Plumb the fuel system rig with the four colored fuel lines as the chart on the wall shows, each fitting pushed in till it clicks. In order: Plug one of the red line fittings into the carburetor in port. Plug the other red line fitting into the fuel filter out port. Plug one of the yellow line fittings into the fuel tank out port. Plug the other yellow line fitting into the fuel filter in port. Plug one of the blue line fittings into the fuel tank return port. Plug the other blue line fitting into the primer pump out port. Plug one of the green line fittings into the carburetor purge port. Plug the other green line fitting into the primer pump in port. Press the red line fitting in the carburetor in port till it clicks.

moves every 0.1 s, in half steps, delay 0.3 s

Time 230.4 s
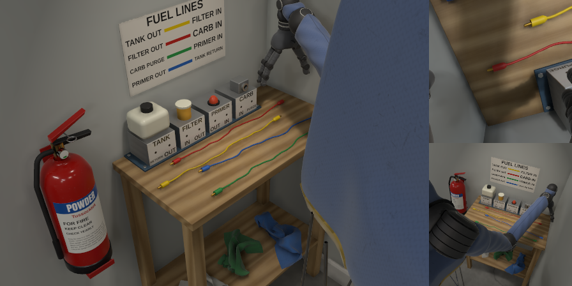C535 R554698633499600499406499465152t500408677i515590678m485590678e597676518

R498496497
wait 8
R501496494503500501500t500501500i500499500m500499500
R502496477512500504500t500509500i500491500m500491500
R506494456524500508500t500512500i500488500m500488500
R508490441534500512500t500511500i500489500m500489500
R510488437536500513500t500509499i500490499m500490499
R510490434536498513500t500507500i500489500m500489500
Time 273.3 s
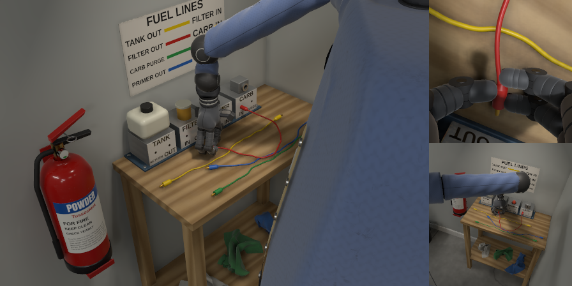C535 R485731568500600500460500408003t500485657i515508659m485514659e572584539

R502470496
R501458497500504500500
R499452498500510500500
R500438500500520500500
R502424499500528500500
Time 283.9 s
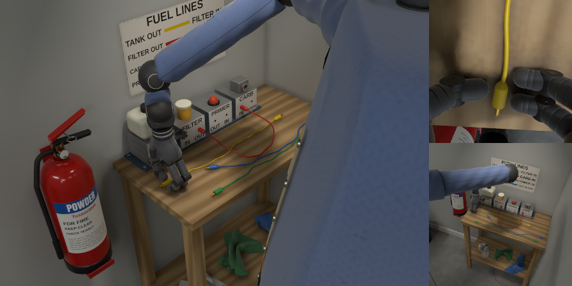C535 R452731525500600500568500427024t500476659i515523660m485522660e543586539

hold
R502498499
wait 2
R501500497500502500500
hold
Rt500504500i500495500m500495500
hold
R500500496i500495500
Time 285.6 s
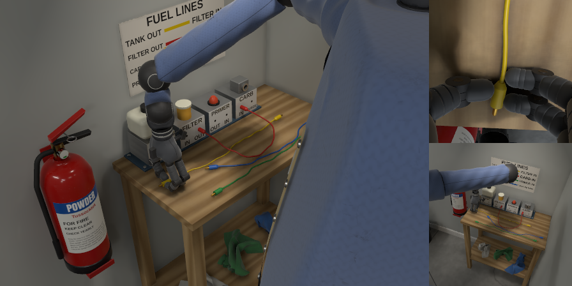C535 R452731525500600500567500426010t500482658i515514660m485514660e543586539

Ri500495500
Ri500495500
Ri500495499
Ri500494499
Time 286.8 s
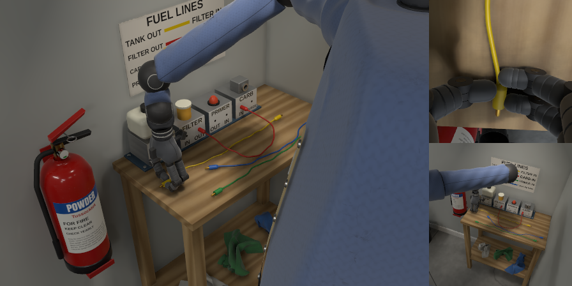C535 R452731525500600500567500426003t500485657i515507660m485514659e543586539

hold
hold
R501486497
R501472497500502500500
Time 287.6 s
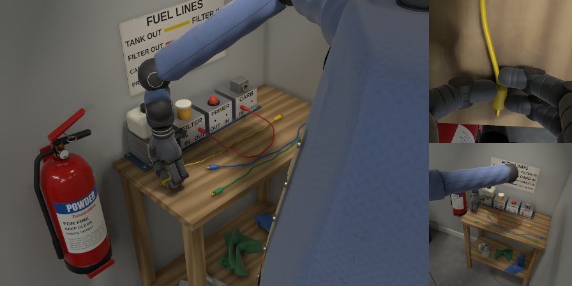C535 R452729525500600500567500426003t500485657i515506660m485514660e544585539

R503454501500554500500t500515491i500485490m500485492
R504454507500556500500t500516491i500484490m500484492e518486503
R513460513502556499500e518484503
R516466518502554499500
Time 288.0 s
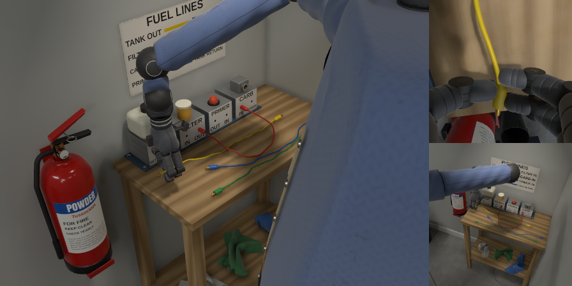C535 R452721525500600500550500414003t500485657i515506661m485515660e547583540

R523474526500554500500
R526480531500556500500
R528486532500556500500
R528490532502556499500
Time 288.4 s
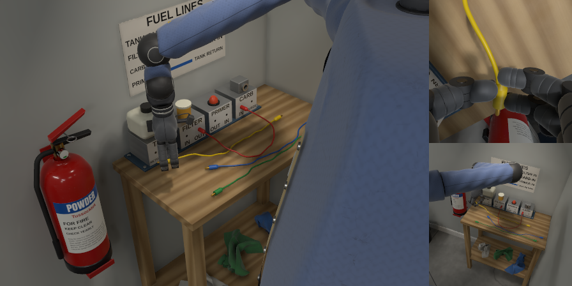C535 R454712528500600500507500400002t500485657i515506661m485514660e552580540

R528494532502554499500
R523496533502554499500
R520504535500548500500e512498500
R512514537500538500500e500500500
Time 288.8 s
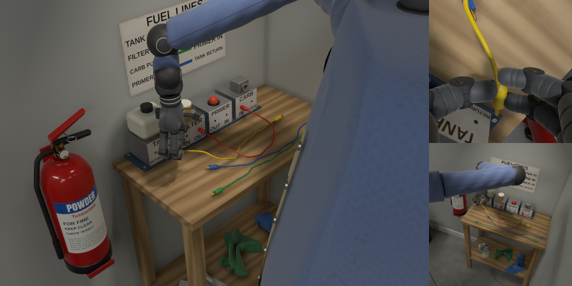C535 R460710535500600500467500406002t500485657i515506661m485514660e559580540

R499530536500520500500e486510500
R490542532
R485538526
R488528515503500501500
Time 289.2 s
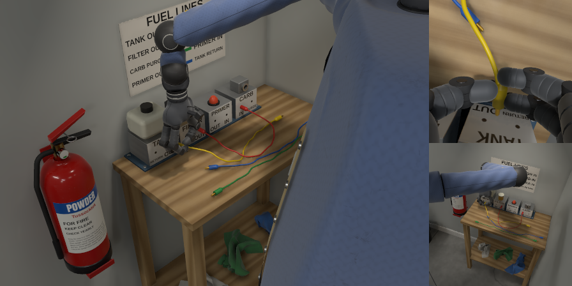C535 R464711543500600500437500423002t500485657i515506661m485514660e562580540

R493512504
Rt500513493i500487492m500486493
Rt500511494i500489493m500488494
hold
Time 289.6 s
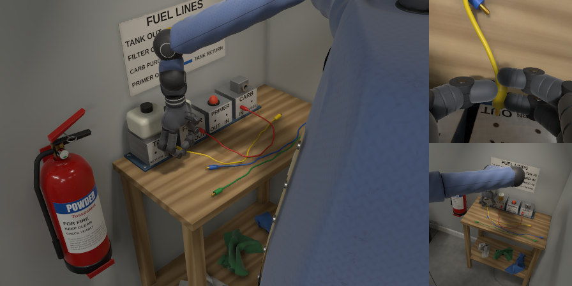C535 R461720549501600499434500425002t500485657i515506661m485514660e557583540

R499496498
R496496500501502502500
R492494503501506502500
R490494504501506502500
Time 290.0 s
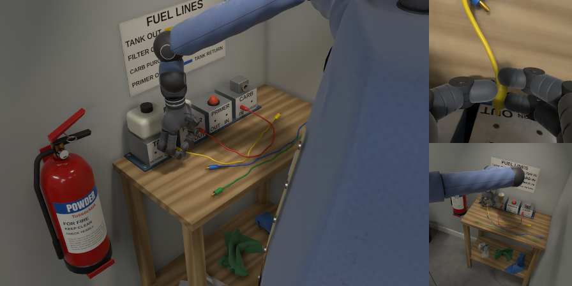C535 R461720550500600500434500425002t500485657i515506661m485515661e557583540

R489494505
R490496506501502502500
R491496508
R494498506
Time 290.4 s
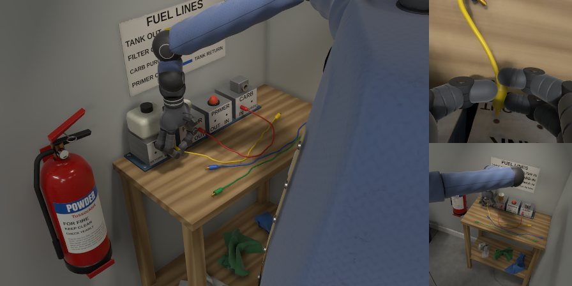C535 R459720550499600501432500427002t500485657i515506661m485515661e556584540

R496498505
R497498502
hold
R499496498t500513493i500486491m500486493
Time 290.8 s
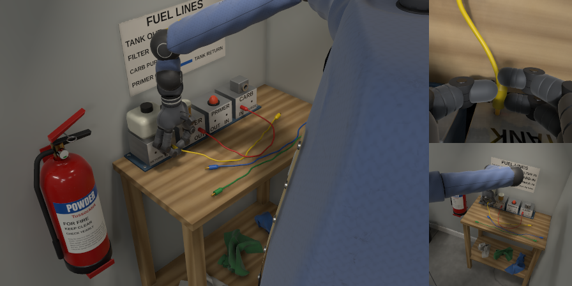C535 R457720552499600501431500427002t500485657i515506661m485515661e555584540

Rt500515492i500485490m500485492
Rt500516491i500484489m500484491
R497496502
R493496504
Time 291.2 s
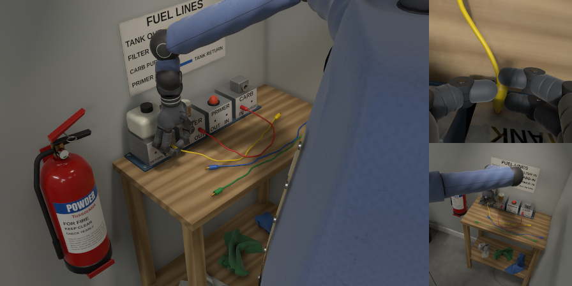C535 R457720553499600501431500427003t500485657i515506662m485515661e554584540

R491496508
R489496512
R487494513
R485494514
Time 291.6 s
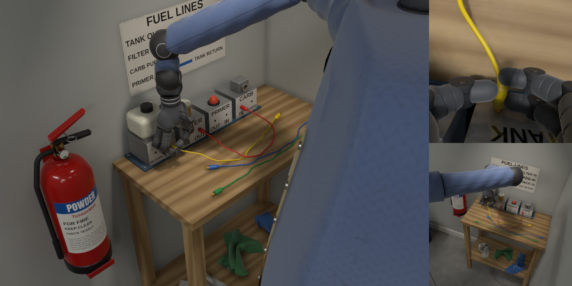C535 R457720553499600501431500427002t500486657i515506662m485514661e554584540

R487494513
R487492513
hold
hold
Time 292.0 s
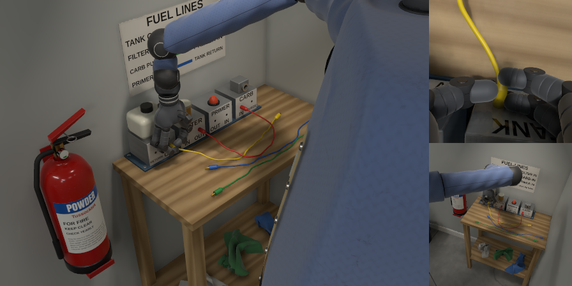C535 R455720555499600501432500427002t500486657i515506662m485515661e552585540

R489492509
R493494504
R497494499
R501496497
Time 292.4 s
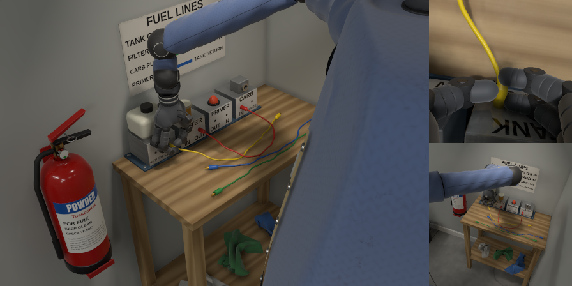C535 R455720555499600501432500427002t500486657i515507662m485515661e552585540

hold
hold
R500494496
Rt500510494i500491492m500489493
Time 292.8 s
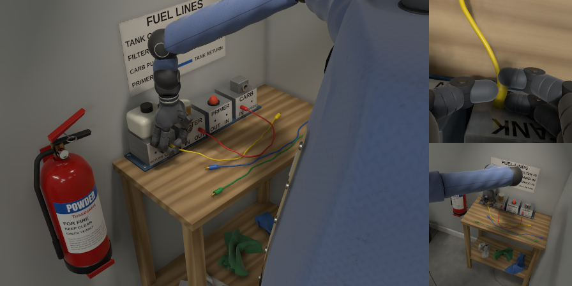C535 R455720555498600501432500427002t500486657i515506662m485514661e553585540

Rt500499499i500505497m500500497
Rt500491501i500515499m500507499
Rt500490502i500513498m500508500
Rt500490502i500512498m500509500
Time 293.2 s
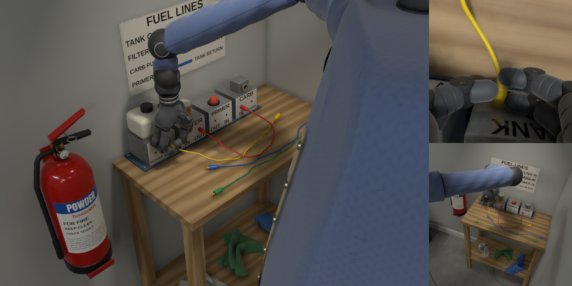C535 R455720555498600501432500427002t500486657i515507662m485514661e553585540

Rt500496501i500505499
Ri500502500m500505500
R504490495t500501500
R507478493m500501501
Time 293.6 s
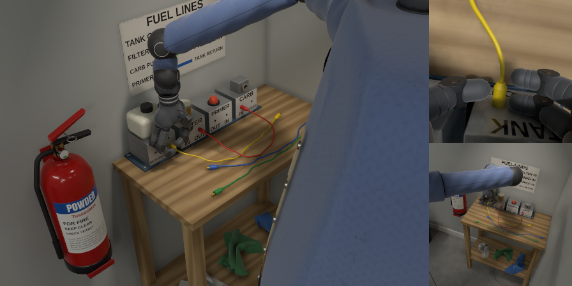C535 R455720555499600501431500427022t500476658i515521660m485521660e553584540

R509466492500502500500t500501500m500498500
R510460489500504500500m500497500
R514454489500510500500
R520450490500516500500m500498500e520480502
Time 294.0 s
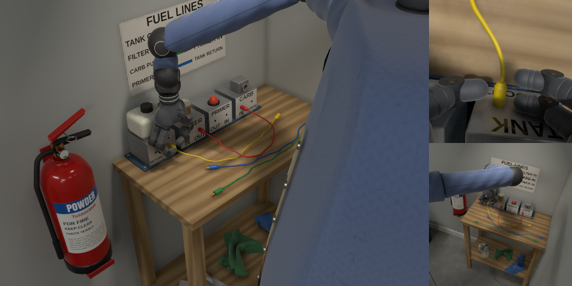C535 R456718554499600501431500427027t500475659i515523660m485526660e554584540

R533456500500520500500e533482500
R551468517499522498500
R576484537499528498500
R592492556499534498500
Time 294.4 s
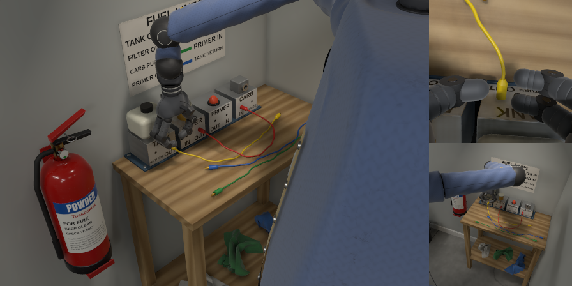C535 R459710553498600501427500432025t500476659i515523660m485523660e559580540

R603498565500538500500
R602498568500540500500
R606500570500542500500
R606500570499540498500
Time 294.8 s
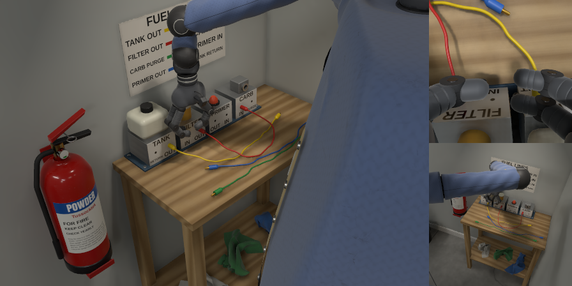C535 R473706560499600501414500448024t500476659i515523660m485522660e573578540

R609500571499540498500
R608498569500540500500
R609498571502542499500
R606498570502542499500
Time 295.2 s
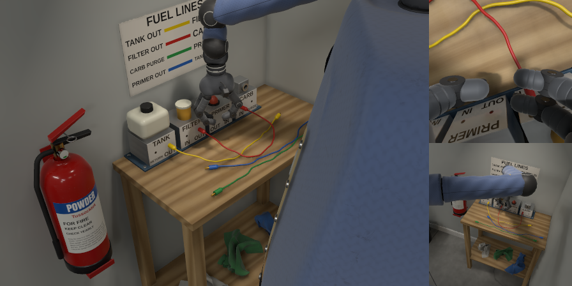C535 R495706576499600500403500475024t500476659i515523660m485522660e588577537

R609500571502542499500
R606498570500540500500
R600498565500536500500
R587498556502532499500
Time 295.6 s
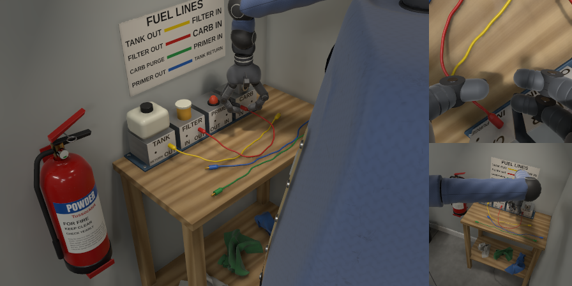C535 R517707592500600500400500505024t500476659i515523660m485522660e599576534

R571498545502528499500
R552498533502520499500
R532496520502512499500
R513496506502506499500
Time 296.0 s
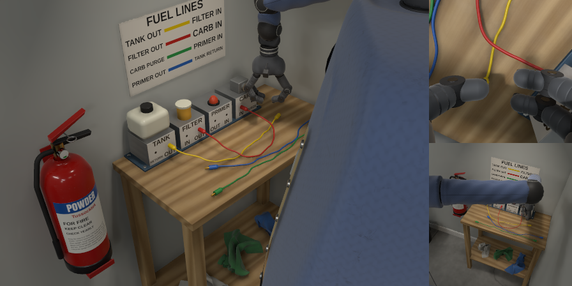C535 R538707606500600499405500532024t500476659i515523660m485522660e605575532

R504496500
hold
hold
hold
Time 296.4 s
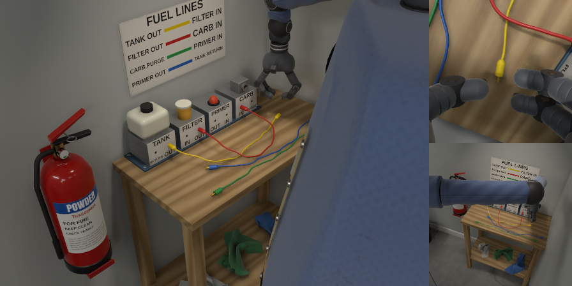C535 R546708612500600499409500542024t500476659i515523660m485522660e606574532

hold
hold
R500494496
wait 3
R502516496
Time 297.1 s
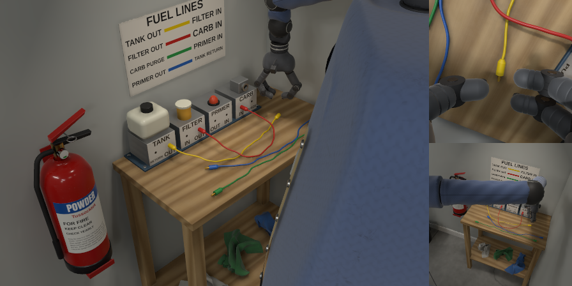C535 R546707612500600500409500542024t500476659i515523660m485522660e606574532

R500536496
R500554496500502500500
R497562495
R500558496e461518513
R501548497e461514510
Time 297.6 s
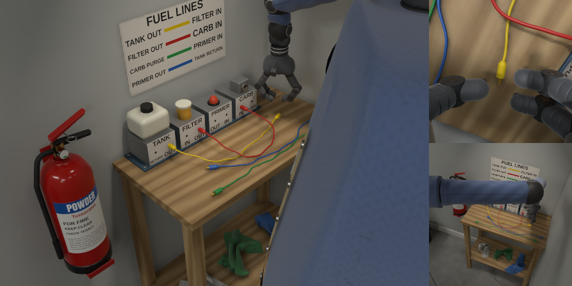C535 R546711612500600499409500542024t500476659i515523660m485522660e604575533

R501536497
R504534495
R502524496503502501500
R501516497
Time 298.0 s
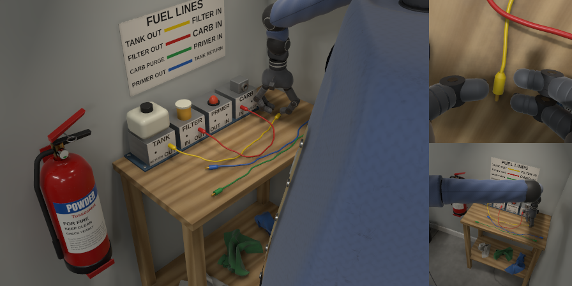C535 R545724612500600499410501543024t500476659i515523660m485522660e598578534

R500506496
R500500496
Ri500500501
hold
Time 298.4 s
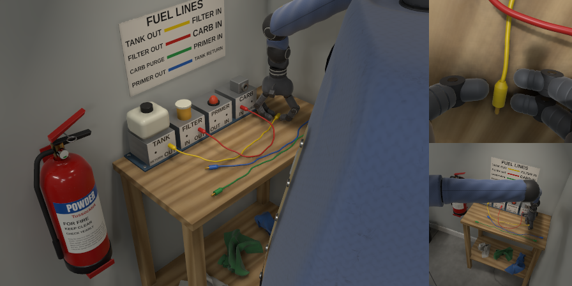C535 R545730612500600500410500543024t500476659i515523660m485522660e596580535

Rt500504500i500496501m500496501
R503498498500498500500t500505500
Ri500495500m500495500
Rt500503500i500495500m500495500
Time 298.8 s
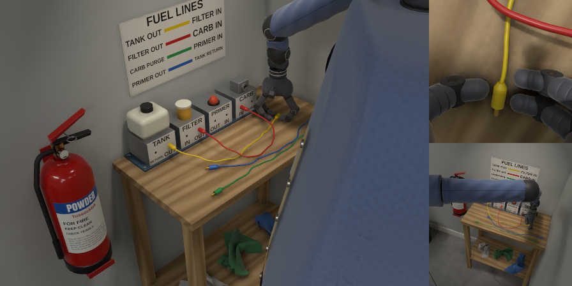C535 R545731612500600500410500543024t500476659i515523660m485522660e596580535

Rt500503500i500495500m500495500
Rt500503500i500495500m500495500
Rt500503500i500495500m500495500
Rt500498500i500495500m500501500
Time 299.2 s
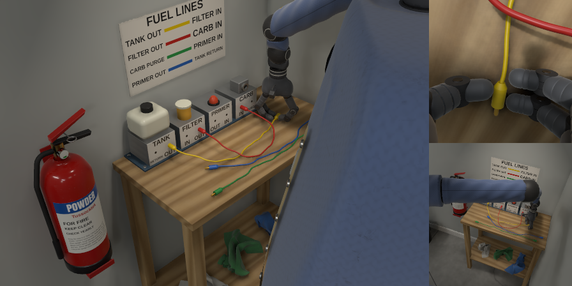C535 R545731612500600500410500543013t500481659i515517660m485517660e596580535

Ri500495500
Ri500495500
Ri500495500
Ri500495500
